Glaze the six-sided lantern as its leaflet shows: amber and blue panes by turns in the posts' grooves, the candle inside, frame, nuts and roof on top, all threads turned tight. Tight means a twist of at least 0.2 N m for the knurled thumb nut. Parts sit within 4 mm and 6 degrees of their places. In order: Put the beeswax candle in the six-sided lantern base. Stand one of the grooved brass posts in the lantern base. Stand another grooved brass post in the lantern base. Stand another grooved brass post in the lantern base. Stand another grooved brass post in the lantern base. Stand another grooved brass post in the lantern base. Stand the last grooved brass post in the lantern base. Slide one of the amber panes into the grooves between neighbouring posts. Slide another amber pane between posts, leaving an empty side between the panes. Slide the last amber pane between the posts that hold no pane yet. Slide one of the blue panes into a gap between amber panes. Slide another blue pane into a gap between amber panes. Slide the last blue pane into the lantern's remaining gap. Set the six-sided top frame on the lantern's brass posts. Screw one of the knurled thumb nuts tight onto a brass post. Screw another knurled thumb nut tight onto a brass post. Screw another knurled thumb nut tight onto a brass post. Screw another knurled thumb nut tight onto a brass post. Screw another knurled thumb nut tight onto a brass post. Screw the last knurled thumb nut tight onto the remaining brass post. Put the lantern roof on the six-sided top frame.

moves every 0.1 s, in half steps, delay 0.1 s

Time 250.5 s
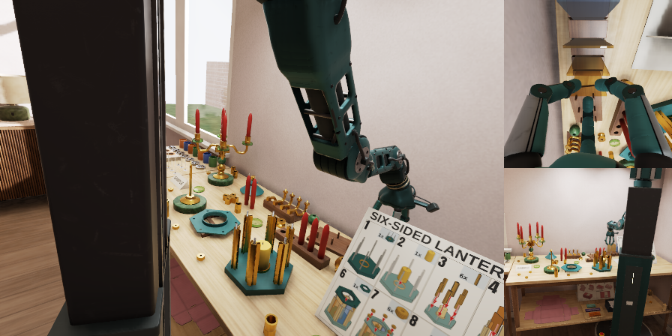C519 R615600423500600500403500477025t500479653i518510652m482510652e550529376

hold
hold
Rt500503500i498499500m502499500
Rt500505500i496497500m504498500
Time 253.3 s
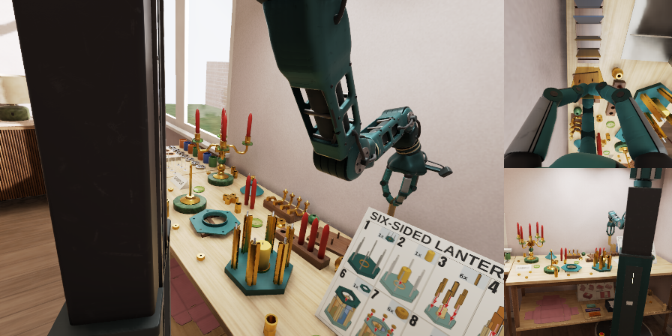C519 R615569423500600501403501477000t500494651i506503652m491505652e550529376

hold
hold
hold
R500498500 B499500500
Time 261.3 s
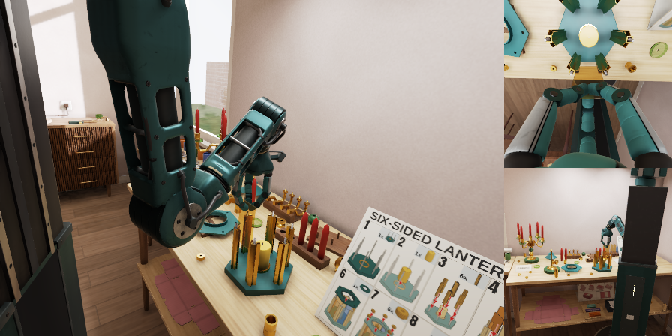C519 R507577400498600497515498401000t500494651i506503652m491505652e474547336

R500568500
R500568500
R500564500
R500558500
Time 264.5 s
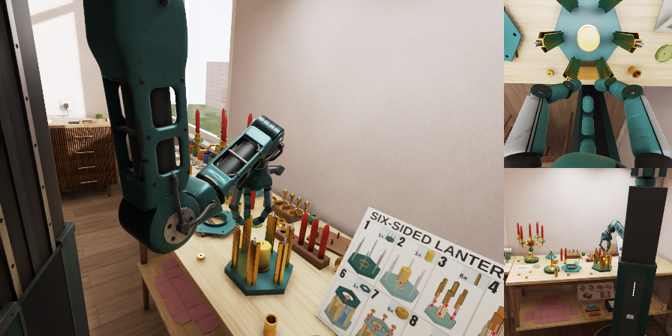C519 R509583400498600498515498401024t500480653i518510653m482510653e478547336

R514504503 B553500500
B558500500
B557500500
B552500501
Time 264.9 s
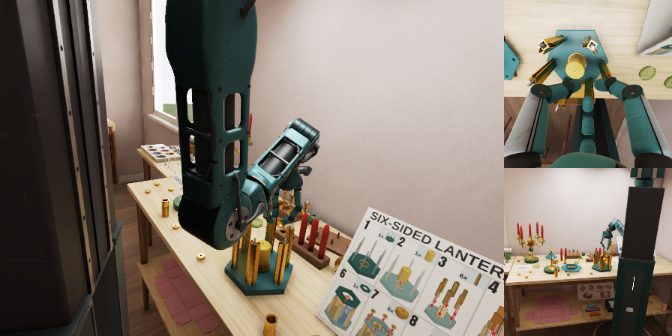C519 R534583406498600498515498401024t500480653i518510653m482510653e501547341

B541500501
B527500500
B511500500
hold
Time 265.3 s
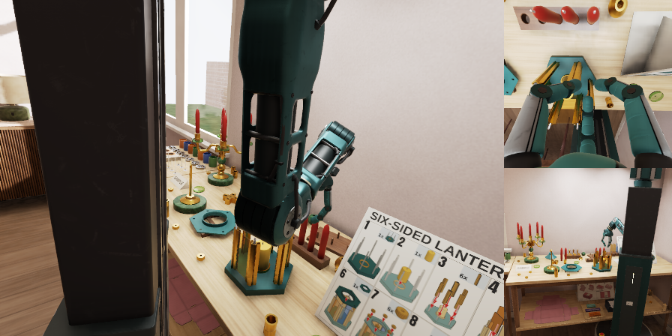C519 R549583409497600498515498401024t500480653i518510653m482510653e514547344

hold
hold
hold
hold
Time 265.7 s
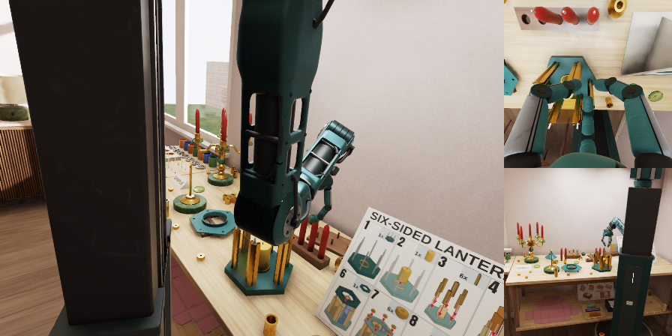C519 R547583409498600498515498401024t500480653i518510653m482510653e513547344

hold
hold
hold
R526494506500504498500
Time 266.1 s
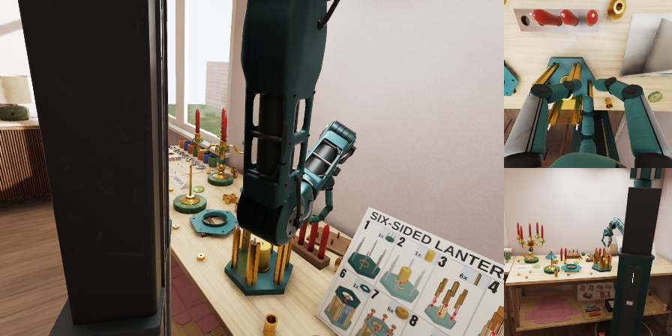C519 R548583409498600498515498401024t500480653i518510653m482510653e513547344

R559490514500510498500
R590490523500514498500
R606494526500516496500
R614496529500518496500
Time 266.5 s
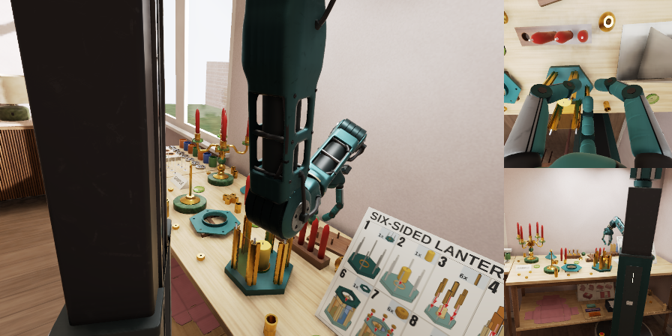C519 R561581412499600498508498400024t500480653i518510653m482510653e522545352

R614498527501518494500
R616498523503518494500
R617498517503520494500
R618498509503520494500
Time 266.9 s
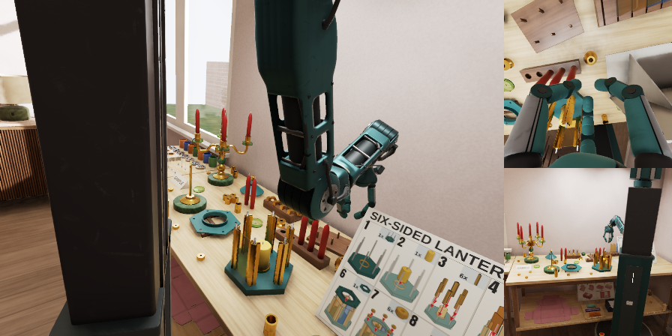C519 R586581418501600499494499400024t500480653i518510653m482510653e537540362

R618500501501518494500
R616502487503518494500
R611508472503518494500
R598522467503516494500
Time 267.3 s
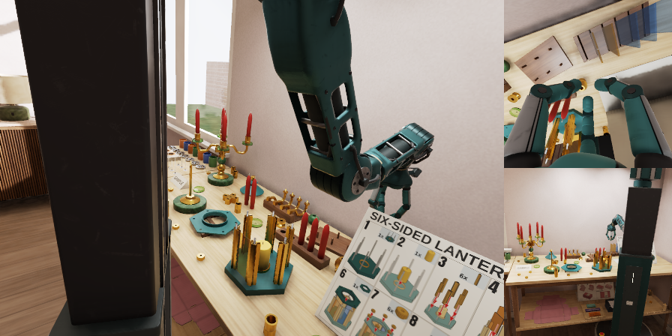C519 R611581417504600499480500402024t500480653i518510653m482510653e552533365

R581534469503514494500
R548544480502510496500
R519546492500506498500
R502530500500504498500
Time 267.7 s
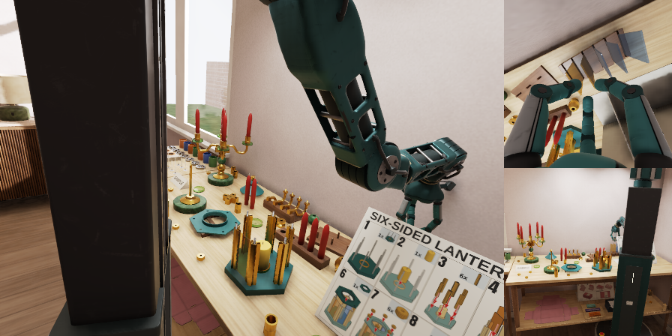C519 R626589411506600500471501404024t500480653i518510653m482510653e559528365

hold
hold
hold
R498518502
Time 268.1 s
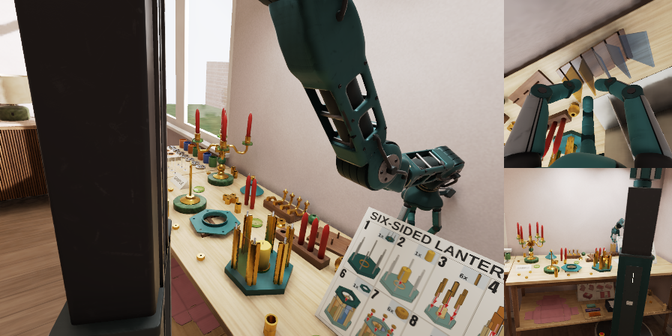C519 R626591412507600500470502405024t500480653i518510653m482510653e558529365

R498536504500498500500
R498542502
R500536500
R500522500
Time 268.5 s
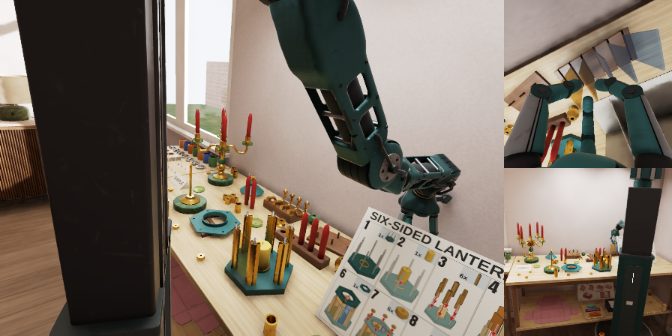C519 R625598412507600500471501404024t500480653i518510653m482510653e559527366

hold
hold
hold
Rt500503500i497498500m503498500
Rt500505500i495497500m505497500
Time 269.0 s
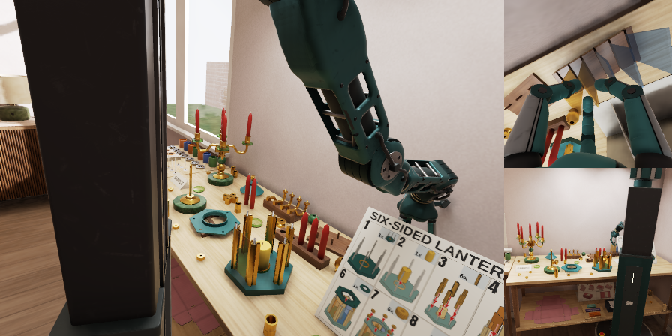C519 R626600412507600500471502404024t500480653i518510653m483510653e559527366

Rt500505500
Rt500505500i495497500m505497500
Rt500505500i495497500m505497500
Rt500505500i495497500m505497500
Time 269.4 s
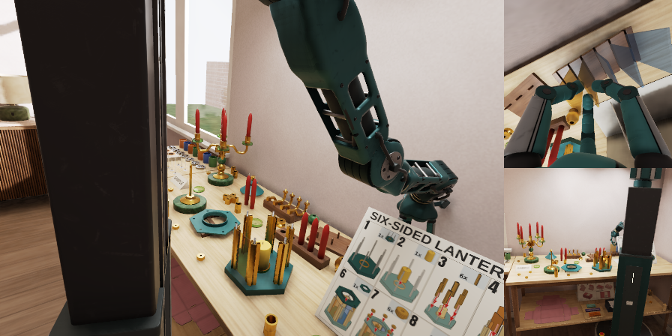C519 R626600412507600500471502404011t500486653i512507653m488507653e559527366

Rt500505500i495497499m505497499
Rt500501500i499499499m506497499
Rt500504498i493496496m506496497
Rt500512493i483490489m516491489
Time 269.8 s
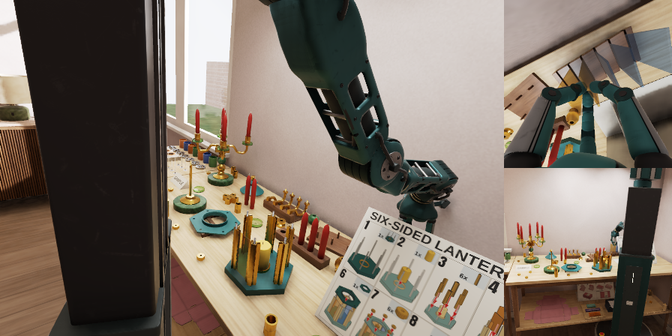C519 R626600412507600500471502404004t500490653i511506654m492505653e559527366

Rt500519488i474485481m523486481
Rt500519488i472484479m525486480
R500498500
R500488500
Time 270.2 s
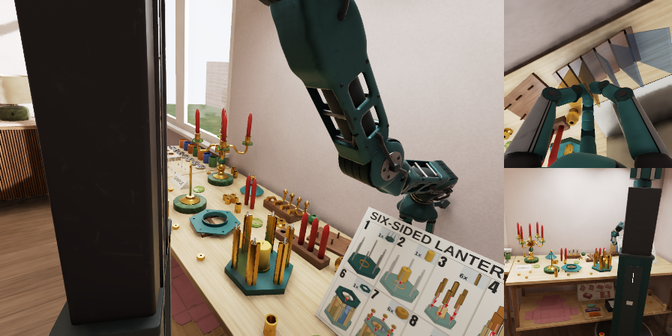C519 R626600412507600500471502404000t500493651i509505653m494503651e559527366

R500480500
R500476500
R500474500
R500474500
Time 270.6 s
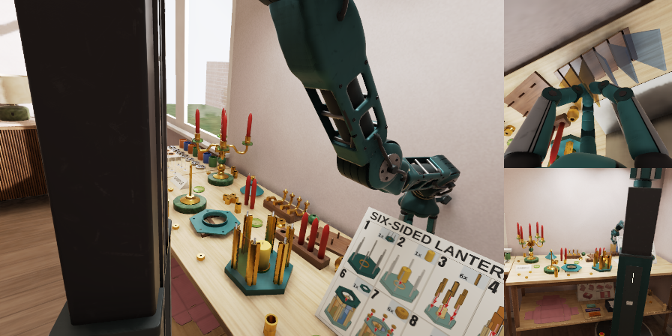C519 R626595412507600500471502404000t500493651i509505653m494503651e558528365

R498472498
R493460491498490504500
R486444483495478510500
R480426474491460513500
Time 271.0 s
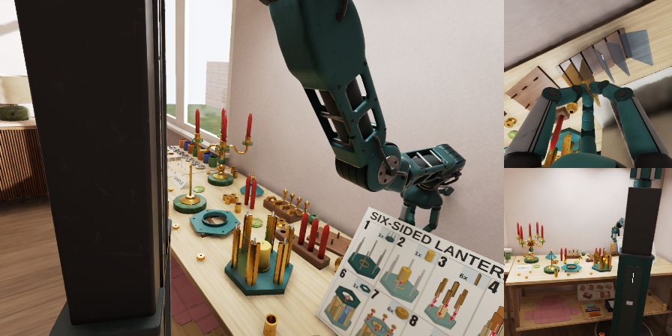C519 R624587410504600499478500402000t500493651i509505653m494503651e558529364

R475422469489448513500
R484446478493462509500
R493480491497484506500
hold
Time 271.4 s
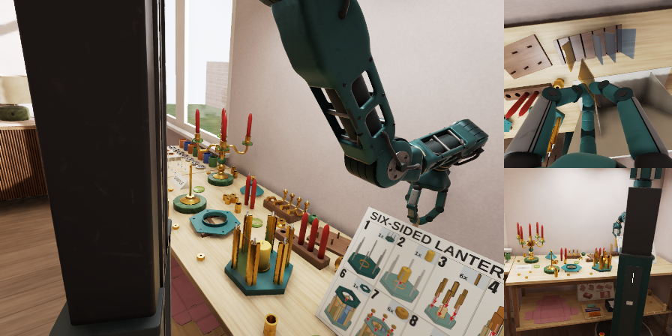C519 R620576406499600494504494400000t500493651i509505653m494503651e562526364

hold
R499468508498482500500
R498440516496460500500
R495434528496442498500
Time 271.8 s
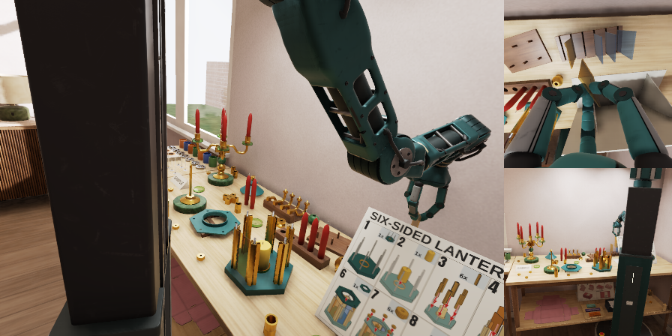C519 R620570407500600493518493402000t500493651i509505653m494503651e565523366

R490450537496432498500
R483466551498428498500
R478482562500426498500
R471500570500426498500
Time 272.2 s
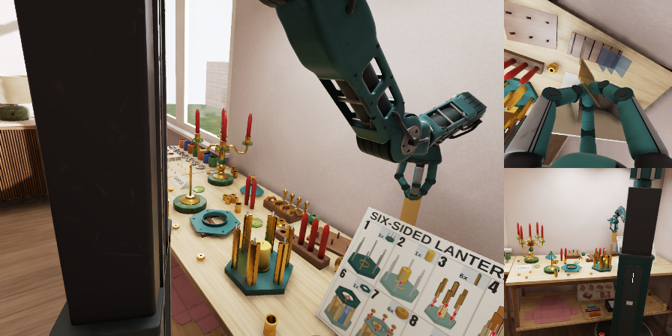C519 R617562417507600493564491424000t500493651i509505653m494503651e569515375

R465514571500426498500
R462528565500426496500
R463536555500426496500
R464538541498426496500
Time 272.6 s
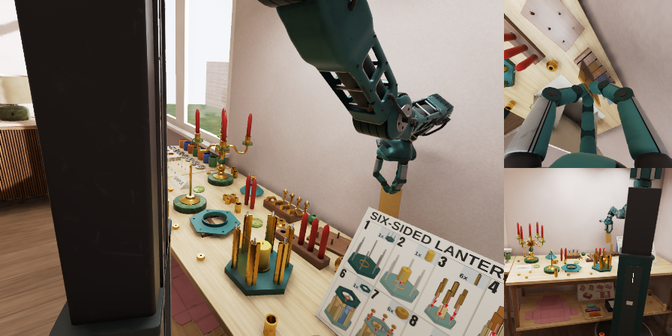C519 R610568431512599498594488469000t500493651i509505653m494503651e568507386

R469534531499428494500
R470532523501426494500
R472530519501426494500
R474524516498426496500
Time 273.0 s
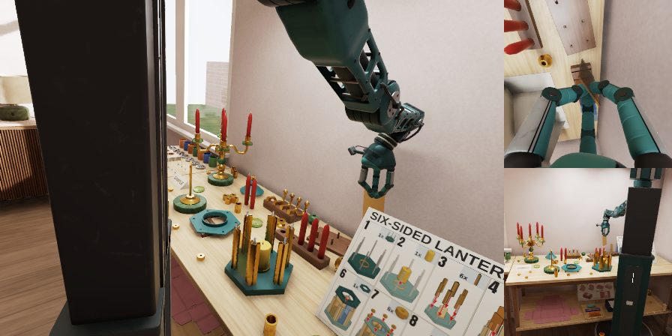C519 R603575437515599505596484522000t500493651i509505653m494503651e565503393

R476518516498426496500
R479512514500426498500
R479510512498426498500
R479506512498426500500
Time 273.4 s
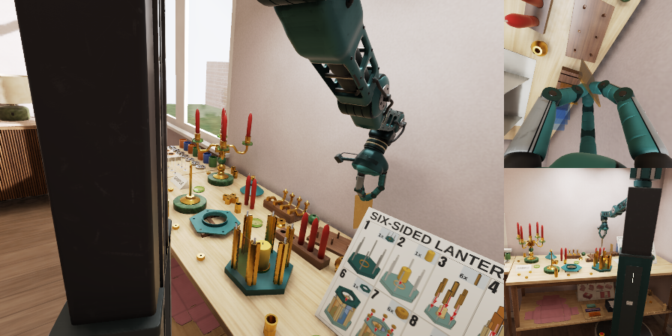C519 R599578440513598512570483569000t500493651i509505653m494503651e562500398

R477502514498426500500
R479496514496428500500
R477496514494428499500
R476490516494426501500
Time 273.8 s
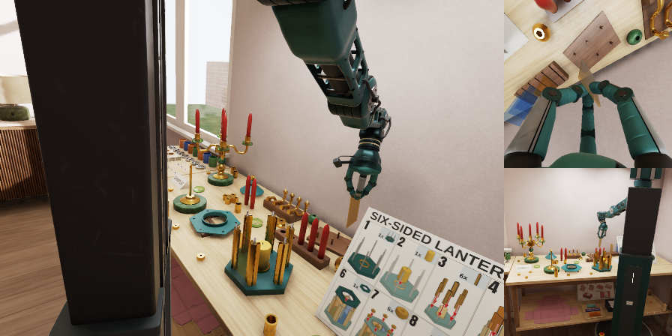C519 R594578443505599514524485596000t500493651i509505653m494503651e557502401

R472488515494426501500
R470482517494426499500
R466478517494426499500
R460472516492428499500
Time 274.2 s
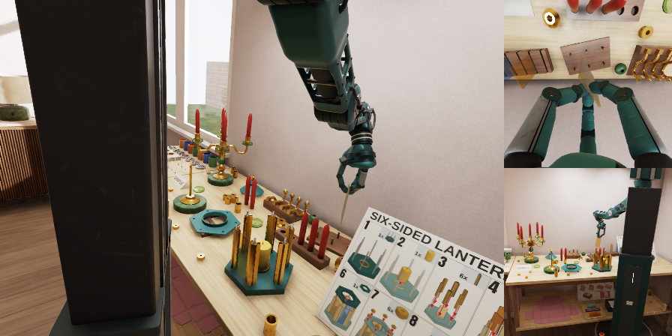C519 R587574447498599510470489595000t500493651i509505653m494503651e549508401

R452468516492428499500
R445464513494426497500
R437460508494426497500
R426458501494426495500
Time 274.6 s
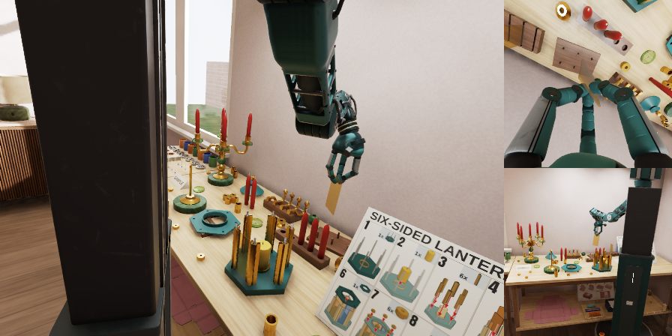C519 R576567449495600503425494566000t500493651i509505653m494503651e538517399

R416456496494426495500
R405460485496426496500
R398466474496426498500
R389474463496426498500
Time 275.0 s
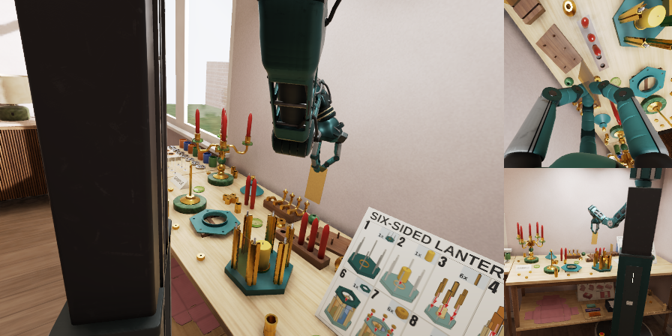C519 R556558446499600499402499518000t500493651i509505653m494503651e525528392

R386482457498428500500
R382490451498428500500
R383496445498430502500
R389504441498434504500
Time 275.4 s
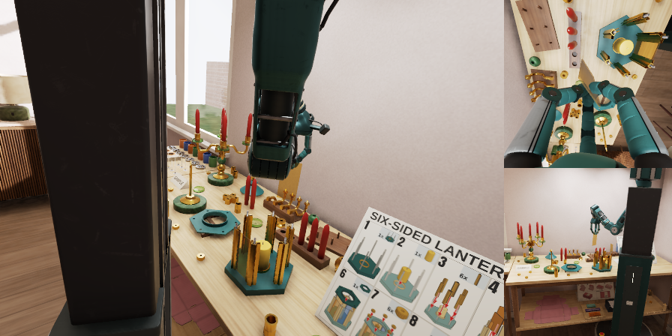C519 R532555436501600498406500466000t500493651i509505653m494503651e512538379

R401516444498438504500
R435532462498458504500
R472542481498482504500
R492530495
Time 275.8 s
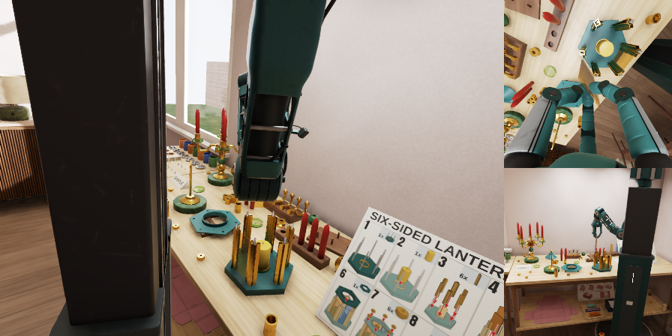C519 R517561427501600497421499438000t500493651i509505653m494503651e508543366

R500512502500500502500
hold
hold
R498504498499502494500
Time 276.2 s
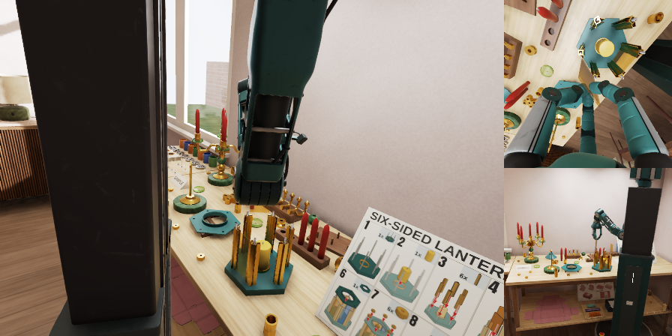C519 R517563428500600496421498438000t500493651i509505653m494503651e508543365

R498508498497504490500
R498514500
R500516502498502496500
R500518500
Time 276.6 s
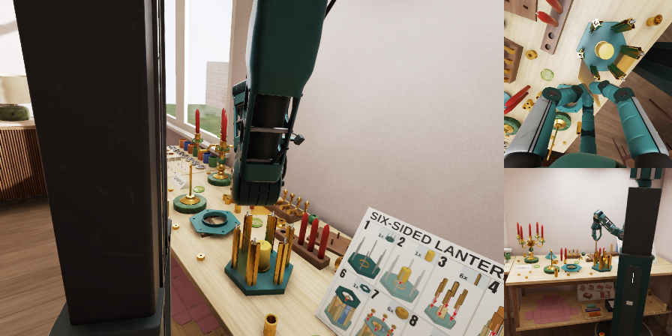C519 R517565427505600495420501440000t500493651i509505653m494503651e508543365

R500518498
hold
R500502500
hold
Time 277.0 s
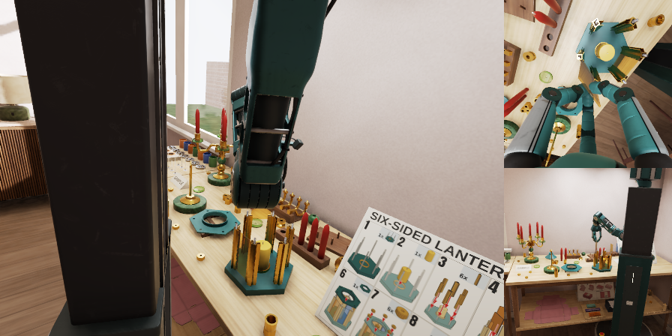C519 R517568427506600495420501440000t500493651i509505653m494503651e508544363

hold
R500526500
R500552500
R500564498
R500566498
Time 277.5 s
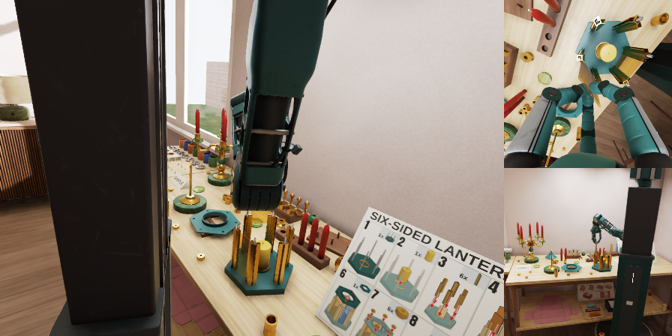C519 R517575427506600494420501440000t500493651i509505653m494503651e508545360

R500568500
R500566500
R500564500
R500558500
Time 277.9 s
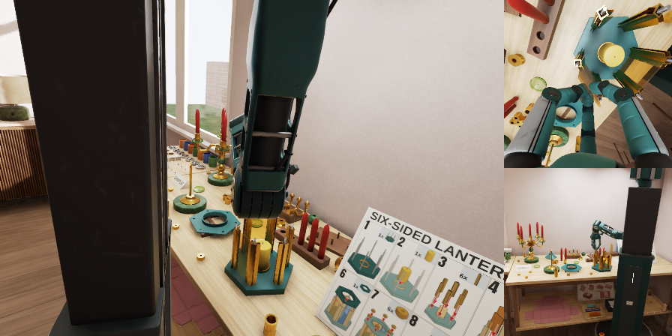C519 R517589427506600494420501440000t500493651i509505653m494503651e509546356

R500542500
R500526498
hold
R500502500
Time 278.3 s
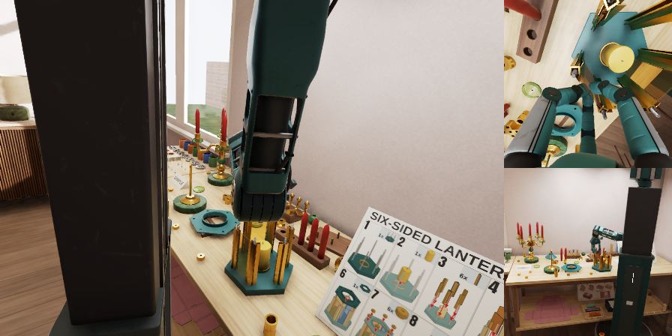C519 R517598427506600494420501440000t500493651i509505653m494503651e509546355

hold
hold
Rt500515491i476486482m521488484
Rt500504496i488493491m508495492
Rt500491500i503502498m494504499
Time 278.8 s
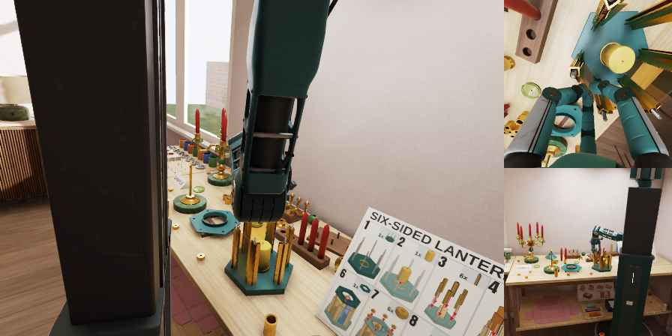C519 R517598427506600495420501440000t500493651i509505652m494503651e509546355

Rt500487502i508505500m488507501
R500500500t500486503i509505501m487507503
Rt500492502
Rt500498501i503502501m497502501
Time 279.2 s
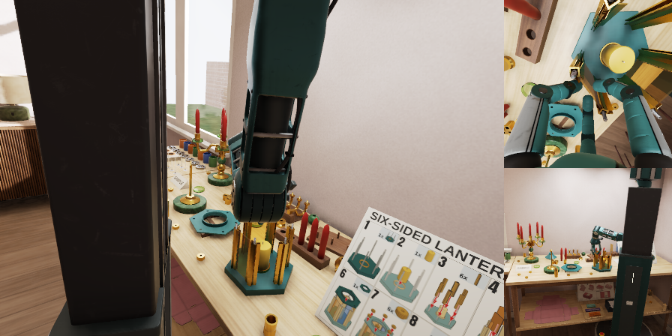C519 R517598427506600495420501440025t500479653i518510652m482510653e509546355

Rt500501500i501500500
Ri499500500
hold
hold
R500472500
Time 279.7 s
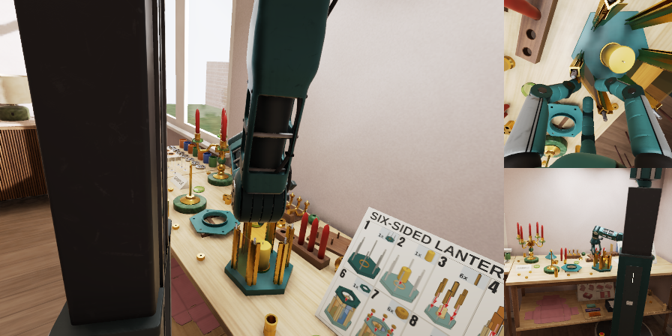C519 R517598427506600495420501440025t500479653i518510653m482511653e509546355

R506446501
R530432497502504500500
R559436494502508502500
R593452489502512502500
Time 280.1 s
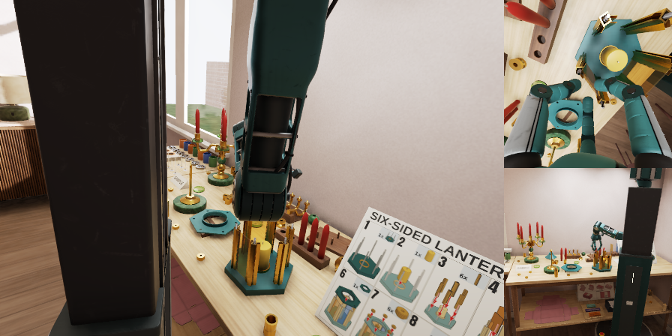C519 R523585427505600496418502442025t500479653i518510653m482511653e510546356

R618472489500514500500
R628488486500514500500
R628494488502514500500
R628498486502514500500
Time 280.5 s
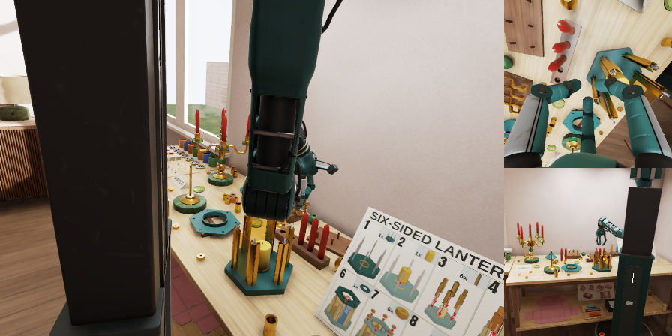C519 R549581424503600496413501451025t500479653i518510653m482511653e516545358

R628500486502514500500
R628502488502514498500
R630500488502514498500
R630500488502514500500
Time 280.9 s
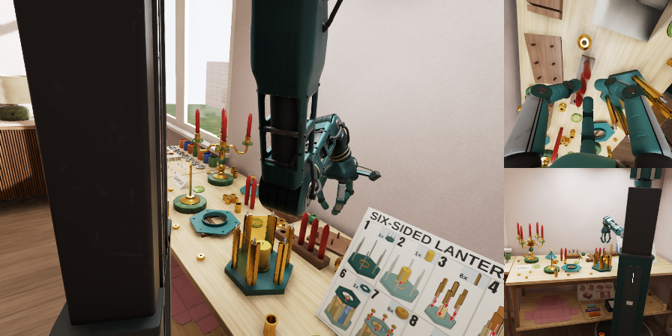C519 R577581421502600497408501460025t500479653i518510653m482511653e525543363

R630500488504514500500
R630504488504514500500
R628508488502514500500
R624518488502514498500
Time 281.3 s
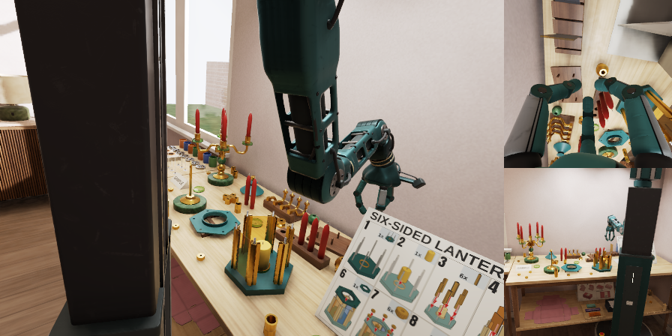C519 R604582419500600499405499470025t500479653i518510653m482511653e541536369

R612532488502512498500
R573544493502510500500
R534546499
R508532501
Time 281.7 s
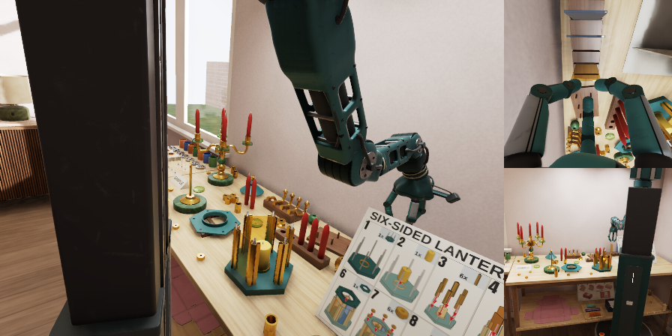C519 R621590417499600500403499477025t500479653i518510653m482511653e552529372

hold
hold
hold
R502518502
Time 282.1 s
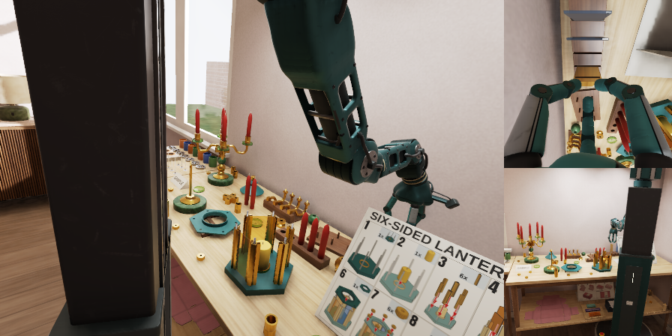C519 R621591417500600500403500477025t500479653i518510653m482511653e552530372

R502536502
R500544500
R498538500
R498524500
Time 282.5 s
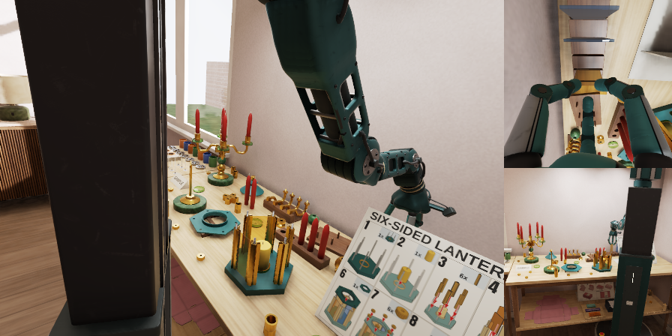C519 R621599417500600500403499477025t500479653i518510653m482511653e553528373

hold
hold
hold
Rt500503500i497498500m503498500
Rt500506500i495497500m505497500
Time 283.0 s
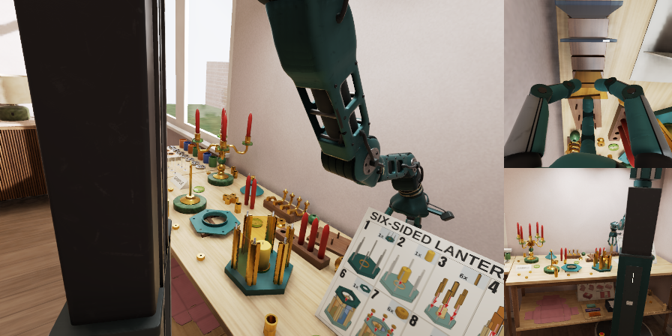C519 R621600417500600500403500477023t500480653i517510653m482510653e553528373

Rm505497500
Rt500506500i495497500m505497500
Rt500506500i495497500m505497500
Rt500506500i495497500m505497500
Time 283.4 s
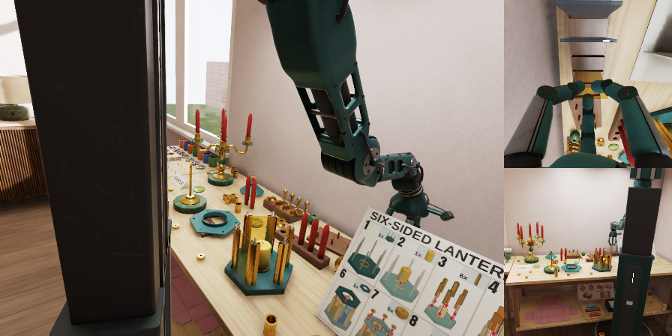C519 R621600417500600500403500477009t500488653i511506653m488507653e553528373

Rt500506500i495497500m505497500
Rt500501499i495497499m501499499
Rt500504498i495497497m507496496
Rt500512493i486492490m517490489
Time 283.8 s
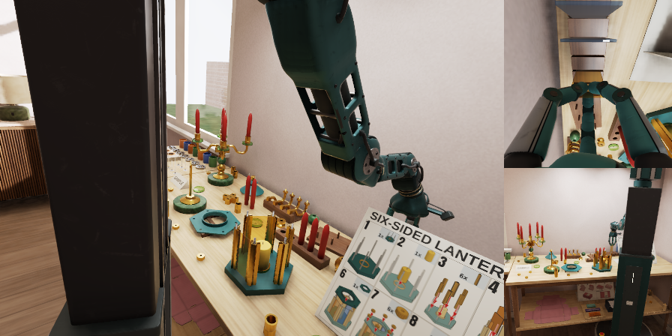C519 R621600417500600500403500477003t500491653i507504653m489506653e553528373

Rt500520488i477487482m526485481
Rt500521487i475486480m528484479
R500498500
R500488500
R500480500
